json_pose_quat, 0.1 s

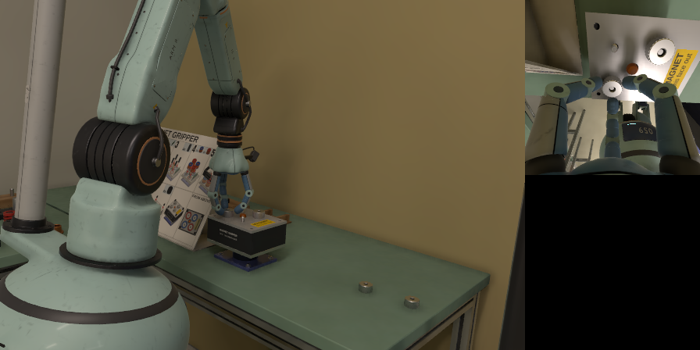R 336 129 129, 1 1 -100, -45 -89 -1, 32, tips 0 -24 146, 21 12 146, -20 12 147. Base. Camera -477 -728 472, 72 66 -22, 68 -73 5
{"arm": {"position": [0.336, 0.129, 0.129], "rotation": [0.004, -0.972, 0.233, -0.004], "gripper": 0.032, "thumb": [0.000, -0.024, 0.146], "index": [0.021, 0.012, 0.146], "middle": [-0.020, 0.012, 0.147]}, "base": [0.000, 0.000, 0.000]}

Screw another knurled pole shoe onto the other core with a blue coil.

{"arm": {"position": [0.336, 0.129, 0.128], "rotation": [0.001, -1.000, -0.007, -0.003], "gripper": 0.034, "thumb": [0.000, -0.025, 0.146], "middle": [-0.022, 0.013, 0.147]}}
